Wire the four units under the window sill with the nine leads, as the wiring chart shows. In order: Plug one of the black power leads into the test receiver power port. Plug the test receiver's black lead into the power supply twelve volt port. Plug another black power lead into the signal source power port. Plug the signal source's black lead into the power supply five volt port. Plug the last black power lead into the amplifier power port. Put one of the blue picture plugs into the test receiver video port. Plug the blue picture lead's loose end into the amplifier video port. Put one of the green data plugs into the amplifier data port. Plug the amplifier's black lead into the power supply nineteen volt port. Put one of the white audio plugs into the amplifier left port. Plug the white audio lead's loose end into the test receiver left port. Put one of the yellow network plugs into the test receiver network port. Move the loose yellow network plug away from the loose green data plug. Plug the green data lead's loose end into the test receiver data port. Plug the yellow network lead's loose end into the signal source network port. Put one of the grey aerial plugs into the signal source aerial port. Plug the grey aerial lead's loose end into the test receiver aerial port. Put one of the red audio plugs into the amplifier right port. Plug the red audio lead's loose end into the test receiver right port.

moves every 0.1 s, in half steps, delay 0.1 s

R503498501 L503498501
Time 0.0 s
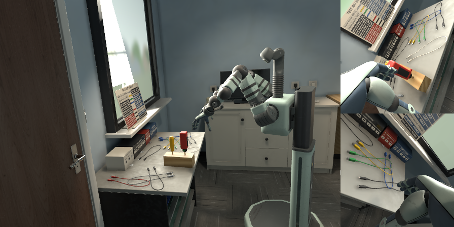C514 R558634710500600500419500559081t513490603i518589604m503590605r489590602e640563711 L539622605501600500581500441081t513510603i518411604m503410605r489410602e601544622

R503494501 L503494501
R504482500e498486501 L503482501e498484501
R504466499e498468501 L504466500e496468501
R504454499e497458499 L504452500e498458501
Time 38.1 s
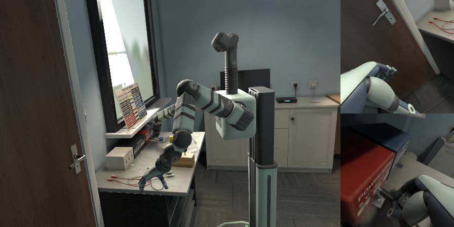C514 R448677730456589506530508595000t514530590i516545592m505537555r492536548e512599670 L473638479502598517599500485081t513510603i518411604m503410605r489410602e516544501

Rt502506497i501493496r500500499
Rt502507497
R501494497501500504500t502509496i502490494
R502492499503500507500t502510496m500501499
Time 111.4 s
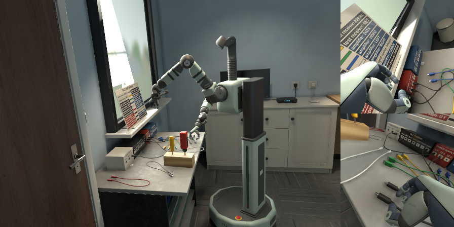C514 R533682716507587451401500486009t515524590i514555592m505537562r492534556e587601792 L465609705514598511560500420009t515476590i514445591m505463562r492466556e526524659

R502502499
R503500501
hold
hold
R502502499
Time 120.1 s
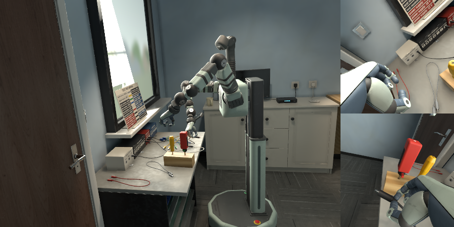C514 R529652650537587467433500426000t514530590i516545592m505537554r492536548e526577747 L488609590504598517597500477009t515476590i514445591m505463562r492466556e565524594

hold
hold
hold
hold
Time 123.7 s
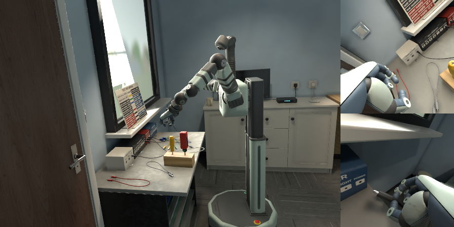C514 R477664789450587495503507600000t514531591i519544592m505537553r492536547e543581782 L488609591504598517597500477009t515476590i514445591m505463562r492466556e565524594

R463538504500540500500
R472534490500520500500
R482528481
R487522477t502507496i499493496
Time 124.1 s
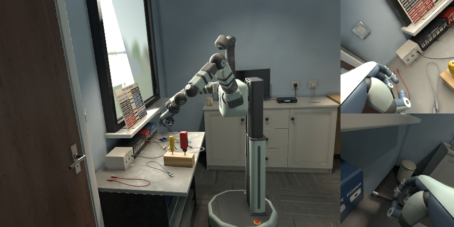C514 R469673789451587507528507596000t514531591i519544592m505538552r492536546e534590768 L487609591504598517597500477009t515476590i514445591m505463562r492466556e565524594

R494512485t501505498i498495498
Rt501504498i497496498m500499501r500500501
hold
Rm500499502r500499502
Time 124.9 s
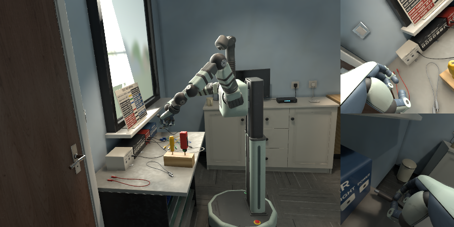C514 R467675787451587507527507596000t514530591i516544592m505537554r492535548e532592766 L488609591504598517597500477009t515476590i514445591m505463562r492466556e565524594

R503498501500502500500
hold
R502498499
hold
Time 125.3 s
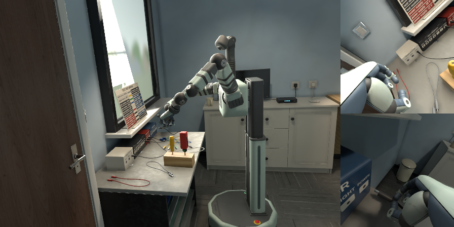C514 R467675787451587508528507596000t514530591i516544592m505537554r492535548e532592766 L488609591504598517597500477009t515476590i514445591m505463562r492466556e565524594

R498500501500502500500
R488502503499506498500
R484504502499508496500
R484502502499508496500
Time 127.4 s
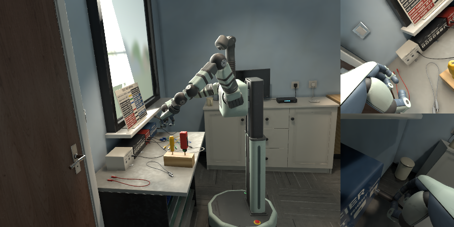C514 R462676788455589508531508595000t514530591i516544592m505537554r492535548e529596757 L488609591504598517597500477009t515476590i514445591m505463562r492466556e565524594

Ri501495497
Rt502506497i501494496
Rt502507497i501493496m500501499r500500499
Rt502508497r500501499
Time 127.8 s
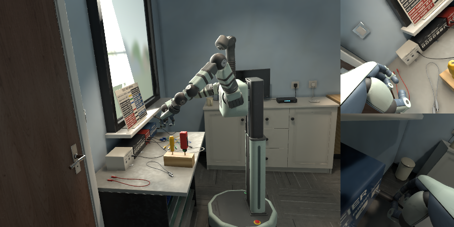C514 R461676788455589507531508595000t513530591i516544592m505537554r492535548e529597756 L488609591504598517597500477009t515476590i514445591m505463562r492466556e565524594

Rt502509496i502492495
R500498500501500504500t502511495i502490494
R500496500503502507500r500500499
R500494500502502510500
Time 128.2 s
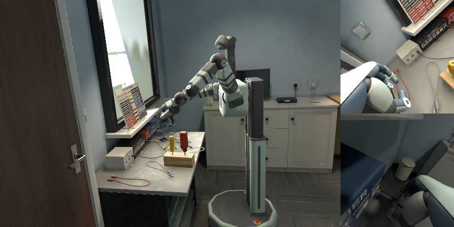C514 R461676788454589508531508595000t513530591i516544592m505538553r492536547e529597756 L488609591504598517597500477009t515476590i514445591m505463562r492466556e565524594

R498494501502502510500t503511494m500500499
R494494502503502507500
R490494502
R487494501
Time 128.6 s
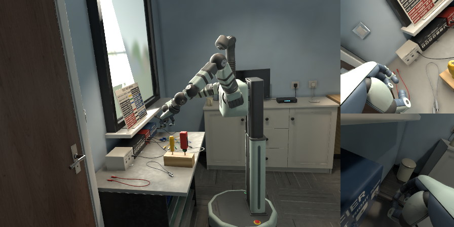C514 R461675788450586511532507594000t513531591i516544592m505538552r492536547e530596757 L488609591504598517597500477009t515476590i514445591m505463562r492466556e565524594

R485494500
R480494499
R478492500
R478492500
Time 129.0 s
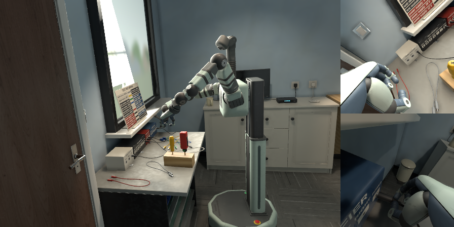C514 R460675789450586511532507594000t513531591i516544592m505538552r492536547e529598755 L488609591504598517597500477009t515476590i514445591m505463562r492466556e564524594

R478492500
hold
hold
R479492502
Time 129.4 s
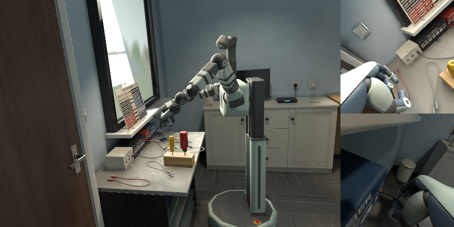C514 R459675788450586511533507594000t513531591i516545592m505538552r492536547e529599753 L488609590504598517597500477009t515476590i514445591m505463562r492466556e564524594

hold
hold
R489494500
R500498500i502489494
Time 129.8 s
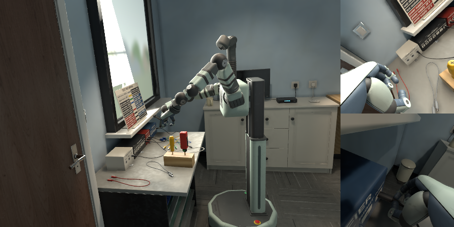C514 R459675788450586511532507594000t513531591i516545592m505538552r492536547e529599754 L488609590504598517597500477009t515476590i514445591m505463562r492466556e564524594

R504498499t503507496i502492496m500500502r500500501
Rt502500498i500501498m500499506r500499504
R499496498t501494500i498508499m500500507r500498508
Rt499494501i495510500m500498507
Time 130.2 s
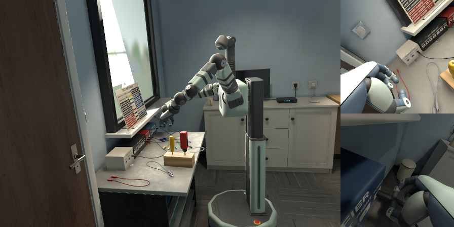C514 R460675788449585511532507594000t515530590i519546591m505537556r492535549e529597757 L488609591504598517597500477009t515476590i514445591m505463562r492466556e564524594

Rt499493501i496510501m500500505r500499505
Ri498504500
Rt500499500
Ri500499500
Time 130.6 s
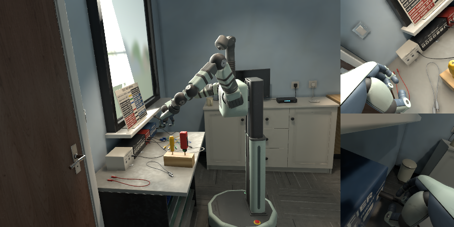C514 R459675788449585511532507594010t514523591i514556591m505537562r492534555e529597756 L488609591504598517597500477009t515476590i514445591m505463562r492466556e565524594

hold
hold
R511490500
R520482496
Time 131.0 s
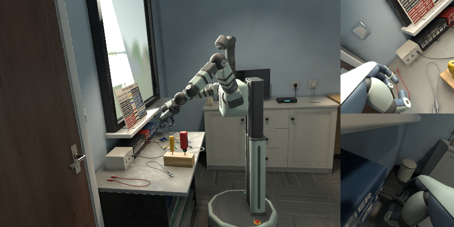C514 R460674788449585511532507594010t514524591i514555592m505537562r492534555e529596758 L488609591504598517597500477009t515476590i514445591m505463562r492466556e565524594

R525476497
R527474498
R531466496
R534458493
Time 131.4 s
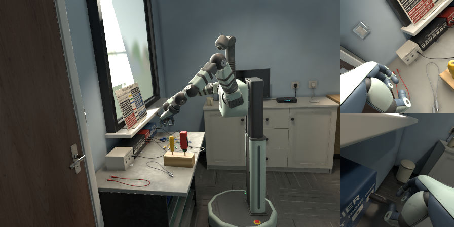C514 R465668787449585511532507595010t514524591i514555592m505537562r492534555e532589765 L488609591504598517597500477009t515476590i514445591m505463562r492466556e565524594

R532458494
R526466496
R516478498
hold
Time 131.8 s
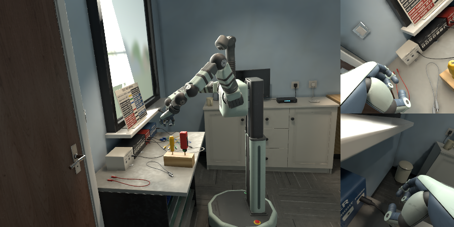C514 R470661786449585511532507595010t514524591i514555592m505537562r492534555e534583770 L488609591504598517597500477009t515476590i514445591m505463562r492466556e565524594

hold
hold
hold
B500502500
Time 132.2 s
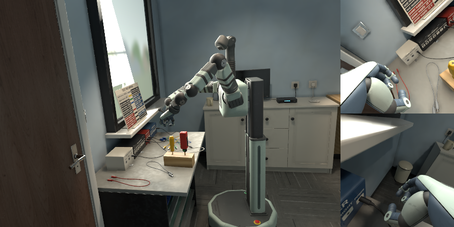C514 R471661786449585511532507594010t514524591i514555592m505537562r492534555e534583770 L488609591504598517597500477009t515476590i514445591m505463562r492466556e565524594

B502508501
B504518503
R500498496500500500500 B507529506
B509539507
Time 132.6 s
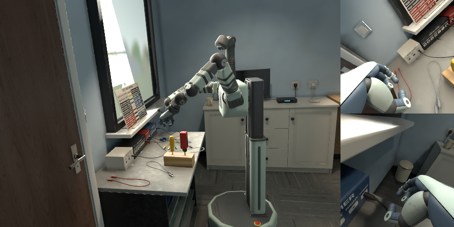C514 R469662781449585510531508595010t514524591i514555592m505537562r492534555e533583766 L487609586504599517597500478009t515476590i514445591m505463562r492466556e564524590

B510547508
B511553510
B513558511
B514561511
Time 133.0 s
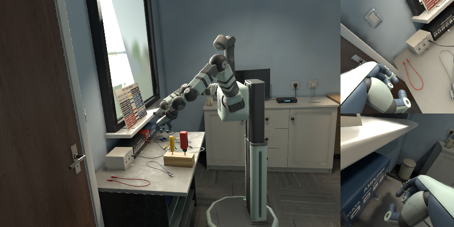C514 R460661754449585509529508596010t514524591i514555592m505537562r492534555e525583744 L483609560504598517598500481009t515476590i514445591m505463562r492466556e561524569

B513562511
B513559510
B512556510
B511551509
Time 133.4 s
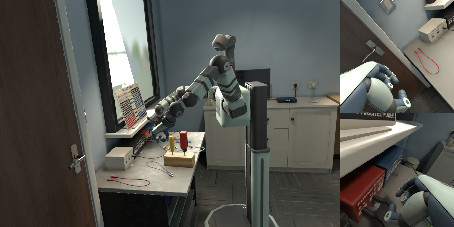C514 R450661722448585507526507596010t514524591i514555592m505537562r492534555e516583715 L480610528503598518599500484009t515476590i514445591m505463562r492466556e557524541

B510544508
B508535506
B506526505
B503515503
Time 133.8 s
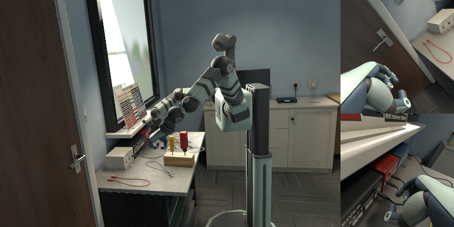C514 R444661699448585506523507597010t514524591i514555592m505537562r492534555e509583690 L478610506503598518599500486009t515476590i514445591m505463562r492466556e555523517

hold
hold
hold
R502498499
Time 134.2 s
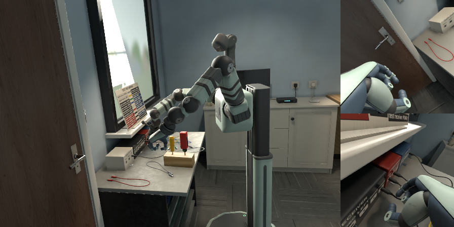C514 R444661698448585506523508597010t514524591i514555592m505537562r492534555e509583689 L479609506502598517599500486009t515476590i514445591m505463562r492466556e555523516

hold
hold
hold
hold
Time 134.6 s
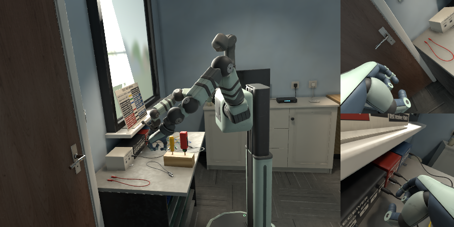C514 R444661698448585506523507597010t514524591i514555592m505537562r492534555e508583688 L479610505503598518599500486009t515476590i514445591m505463562r492466556e555524516

hold
hold
R525494499
R551490497e509472516
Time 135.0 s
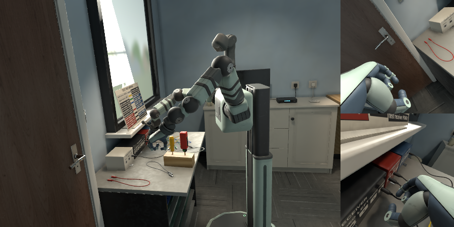C514 R446661698448585506523507597010t514524591i514555592m505537562r492534555e509582690 L479609505503598518599500486009t515476590i514445591m505463562r492466556e555524516

R572490508502502499500e511460517
R584490527504504499500e518454523
R582496549503506497500e521456526
R572502568503506497500e523460525
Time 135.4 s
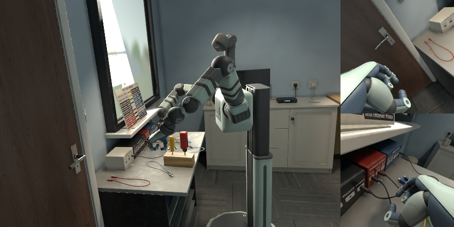C514 R460659701449585508525506597010t514524591i514555592m505537562r492534555e512574694 L479609505502598518599500486009t515476590i514445591m505463562r492466556e555524516

R557510583505506496500e522470523
R545518590505506496500e523494532
R532528591503504497500e524514538
R524538587504502499500
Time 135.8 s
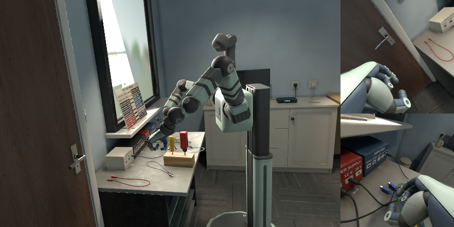C514 R472663720451586513529502596010t514524591i514555592m505537562r492534555e517568700 L479609505502598518599500486009t515476590i514445591m505463562r492466556e555524516

R516546573504502499500
R510550556
R504546533
R503538514
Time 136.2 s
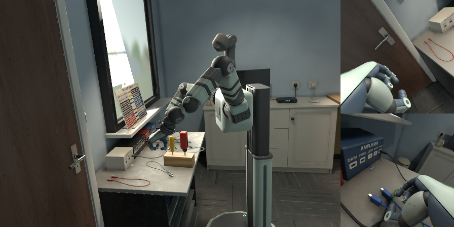C514 R475673735453587515530500595010t514524591i514555592m505537562r492534555e521575706 L479609506502598518599500486009t515476590i514445591m505463562r492466556e555524516

R503522503
hold
R502498499
hold
hold
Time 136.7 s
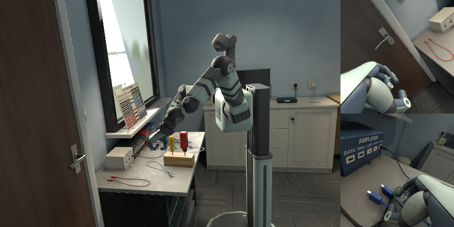C514 R475677736453587515530500595010t514524591i514555592m505537562r492534555e520579706 L479609505502598518599500486009t515476590i514445591m505463562r492466556e555524516

hold
hold
R500498500
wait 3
R488504498506502500500
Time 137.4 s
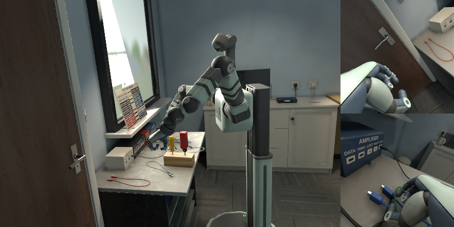C514 R474677736453587515530500595010t514524591i514555592m505537562r492534555e520579706 L479609505502598518599500486009t515476590i514445591m505463562r492466556e555524516

R475510497512502497500
R478514498509500496500
R487514499506500498500
R496514500
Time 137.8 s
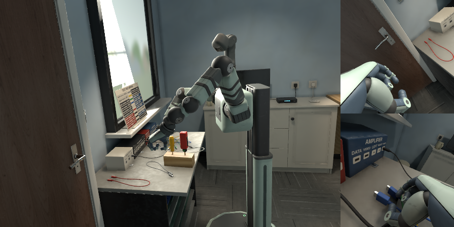C514 R470680736454587520531494595010t514524591i514555592m505537562r492534555e515583700 L479609505503598518599500486009t515476590i514445591m505463562r492466556e555524516

R498514501499500503500
R501512502493500503500
R500510500488500503500
R500512500484500504500
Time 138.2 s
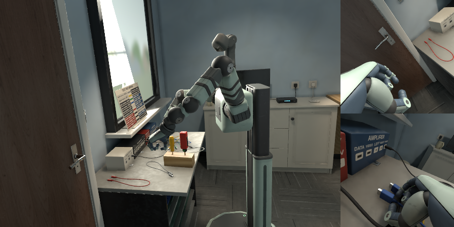C514 R469682736453586519531496595009t514524591i515555591m505537562r492534555e515586700 L479609505502598518599500486009t515476590i514445591m505463562r492466556e555524516

R500516500483500505500
hold
R502518499
Ri499501502
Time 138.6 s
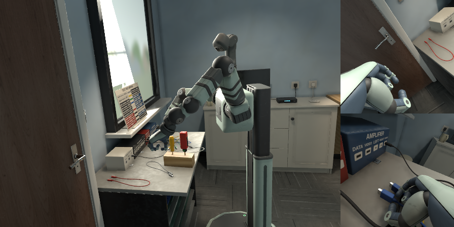C514 R469682735451586514531503595009t514524591i515554590m505537562r492534555e517584702 L479609505502598518599500486009t515476590i514445591m505463562r492466556e555524516

hold
hold
R503516503494500500500i498504503
hold
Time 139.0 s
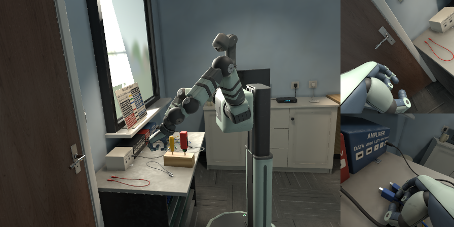C514 R469682735451586514531503595007t514524591i516551590m505537562r492534555e517584702 L479610505502598518599500486009t515476590i514445591m505463562r492466556e555524516

R504516505i497506504
Rt500502500i499502503
Rt500505500i500498502
Ri500497501
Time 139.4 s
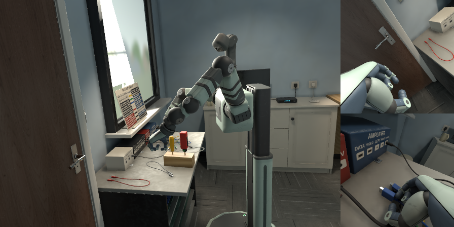C514 R468682735451586513531503595007t514524591i515550591m505537562r492534555e517584702 L479610505502598518599500486009t515476590i514445591m505463562r492466556e555524516

Rt500505500i500497502
Ri500498502
Rt500504500i500498502
Rt500504499i500498500
